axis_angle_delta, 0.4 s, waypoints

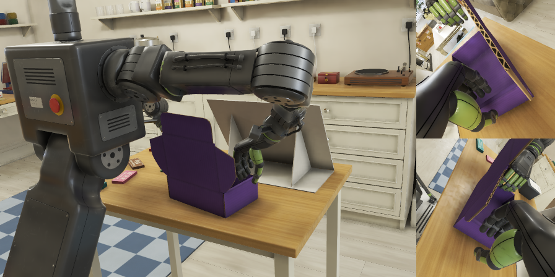R 280 -309 924, 2 8 -100, 12 99 8, 26, tips 15 26 124, 21 67 126, 3 67 125, -12 68 121, -28 70 110. L 340 -28 880, 0 -7 -100, 11 99 -7, 30, tips 15 -24 124, 21 -69 126, 4 -69 126, -12 -70 121, -28 -72 109. Base. Camera -545 -831 1335, 75 59 -29, 60 -80 -8

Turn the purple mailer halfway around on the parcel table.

right position: 0.0 0.0 0.0; thumb: 0.0 0.1 0.0; index: 0.0 0.0 0.0; middle: 0.0 0.0 0.0; ring: 0.0 0.0 0.0
left position: 0.0 0.0 -3.5; rotation: -0.46 -0.72 -0.52 0.1; gripper: 3.0; thumb: 0.0 0.0 0.0; index: 0.0 0.0 0.0; middle: 0.0 0.0 0.0; ring: 0.0 0.0 0.0; little: 0.0 0.1 0.0
base: 0.0 0.0 0.0
